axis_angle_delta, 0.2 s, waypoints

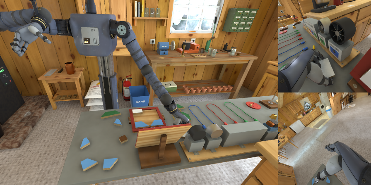R 530 -55 1310, 53 67 -52, 71 -69 -17, 96, tips 15 -12 123, 21 106 124, 4 106 125, -13 107 122, -28 104 102. L 461 651 822, 43 1 -90, 3 -100 0, 53, tips 15 0 125, 15 -93 125, 6 -44 74, -10 -40 66, -22 -39 59. Base. Camera 1040 457 1428, -85 -10 -51, -13 99 2

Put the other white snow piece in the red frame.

right position: 0.0 0.0 0.0; rotation: -0.10 -0.99 0.07 0.1; thumb: 0.0 0.0 0.0
left position: 0.0 0.0 0.0; gripper: 4.8; thumb: 0.0 -0.3 -0.1; index: 0.0 0.4 -0.3; middle: 0.0 0.0 0.0; ring: 0.0 0.0 0.0; little: 0.0 0.0 0.0
base: 0.0 0.0 0.0
